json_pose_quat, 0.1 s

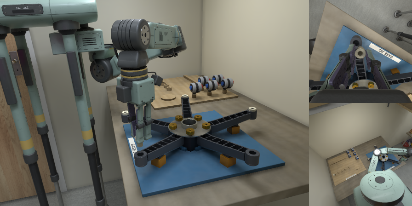R 266 -539 141, -1 1 -100, -48 88 1, 23. Base. Camera 181 -1066 419, 23 91 -35, 96 -26 -6
{"arm": {"position": [0.266, -0.539, 0.141], "rotation": [0.002, 0.246, -0.969, -0.006], "gripper": 0.023}, "base": [0.000, 0.000, 0.000]}

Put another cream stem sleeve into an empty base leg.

{"arm": {"position": [0.264, -0.555, 0.140], "rotation": [0.000, 0.246, -0.969, 0.000], "gripper": 0.000}}
